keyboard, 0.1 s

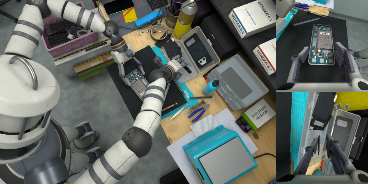R 198 885 377, 53 66 52, 48 -75 46, 24. L -16 883 317, 41 64 -64, -78 -12 -62, 73. Camera 928, 0 96 27, 100 0 0

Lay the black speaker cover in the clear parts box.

R> a3 r7 s3 x1 L> x11
